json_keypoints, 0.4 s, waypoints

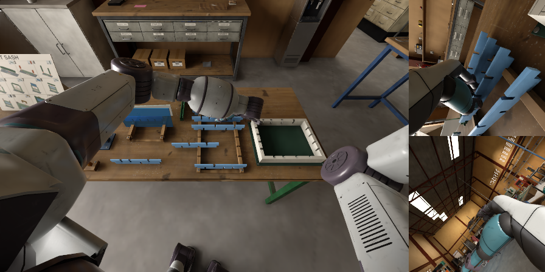R 514 -530 1574, 75 -64 15, -65 -69 30, 119, tips 21 -14 152, 30 130 154, 6 130 155. L 724 191 802, -24 56 -79, -91 -41 -1, 1, tips 21 -47 153, 35 -68 155, 9 -69 154. Base. Head 24 55. Camera 185 30 1426, 52 23 -82, 41 -91 0
{"right": {"points": [423.4, -453.5, 1555.5, 559.0, -482.2, 1552.7, 468.2, -578.6, 1594.9], "thumb": [21.3, -13.6, 151.9], "index": [29.9, 129.6, 153.6], "middle": [5.7, 130.3, 154.5]}, "left": {"points": [753.4, 122.9, 896.6, 714.5, 186.4, 801.9, 733.5, 194.9, 802.1], "thumb": [21.5, -47.2, 152.9], "index": [34.6, -68.2, 154.8], "middle": [9.1, -68.8, 154.2]}, "base": [0.0, 0.0, 0.000], "head": [0.419, 0.960]}

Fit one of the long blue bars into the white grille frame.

{"right": {"points": [422.7, -453.5, 1556.9, 558.2, -482.9, 1553.8, 467.0, -578.9, 1596.1]}, "left": {"points": [757.8, 91.5, 949.9, 718.3, 154.3, 855.0, 736.8, 162.8, 855.1], "thumb": [23.2, -62.8, 147.4], "index": [32.2, -58.5, 151.1], "middle": [8.3, -61.4, 150.7]}, "base": [0.2, -0.4, 0.001]}
